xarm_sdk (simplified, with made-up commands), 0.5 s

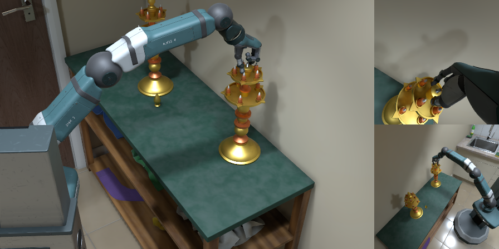R 341 -644 364, 0 0 -100, 38 -93 0, 11, tips 3 28 124, 24 63 125, 6 44 69. Base. Camera -988 -403 1253, 76 -3 -65, -4 -100 0
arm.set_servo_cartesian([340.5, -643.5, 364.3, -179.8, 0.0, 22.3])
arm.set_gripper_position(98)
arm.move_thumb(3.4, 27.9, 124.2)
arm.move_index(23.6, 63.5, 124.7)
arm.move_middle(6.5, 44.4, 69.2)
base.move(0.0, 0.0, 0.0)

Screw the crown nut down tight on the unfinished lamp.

arm.set_servo_cartesian([336.8, -645.9, 364.7, -179.8, 0.0, 21.8])
arm.set_gripper_position(184)
arm.move_thumb(12.9, 22.0, 124.1)
arm.move_index(17.1, 73.8, 124.8)
arm.move_middle(6.5, 44.5, 70.0)
